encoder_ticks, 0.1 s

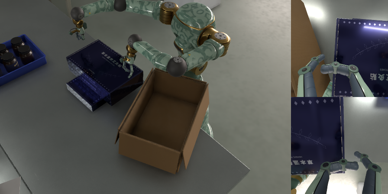R joints 98 63 -85 64 -92 96 -94, 443 -426 202, 0 0 -100, 7 -100 0, 2, tips 0 19 69, 0 32 97. L joints 99 5 -90 95 -112 92 4, 418 -84 200, 42 3 -91, 7 -100 0, 2, tips 0 -19 69, 0 -32 97. Torso joints 335. Camera 1057 797 1261, -44 -49 -75, -76 65 1
3165,2770,1077,2773,1001,3145,982,2,0,19,69,0,32,97,3178,2102,1021,3132,779,3089,2096,2,0,-19,69,0,-32,97,335

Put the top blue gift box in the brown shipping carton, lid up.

3158,2771,1077,2774,1002,3138,982,2,0,19,69,0,32,96,3174,2102,1017,3133,775,3086,2099,1,0,-19,69,0,-31,97,335
